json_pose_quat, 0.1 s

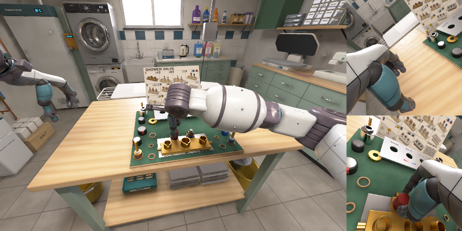R 715 -106 78, 0 3 -100, 95 -31 -1, 17, tips 20 32 153, 23 82 154, 9 56 78. L 721 317 236, 1 0 -100, -98 18 -1, 75, tips 21 -11 154, 30 -105 155, 6 -106 154. Base. Head -10 33. Camera 238 -16 483, 83 -14 -54, -17 -99 0
{"right": {"position": [0.715, -0.106, 0.078], "rotation": [0.012, -0.810, -0.586, -0.006], "gripper": 0.017, "thumb": [0.020, 0.032, 0.153], "index": [0.023, 0.082, 0.154], "middle": [0.009, 0.056, 0.078]}, "left": {"position": [0.721, 0.317, 0.236], "rotation": [0.001, -0.642, 0.767, -0.003], "gripper": 0.075, "thumb": [0.021, -0.011, 0.154], "index": [0.030, -0.105, 0.155], "middle": [0.006, -0.106, 0.154]}, "base": [0.000, 0.000, 0.000], "head": [-0.173, 0.576]}

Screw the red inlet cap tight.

{"right": {"position": [0.717, -0.104, 0.079], "rotation": [-0.001, -0.898, -0.440, -0.001], "gripper": 0.002, "thumb": [0.021, 0.034, 0.153], "index": [0.023, 0.080, 0.154]}, "left": {"position": [0.721, 0.318, 0.236], "rotation": [0.001, -0.642, 0.767, -0.004], "thumb": [0.022, -0.010, 0.154], "index": [0.030, -0.106, 0.155]}, "head": [-0.173, 0.579]}
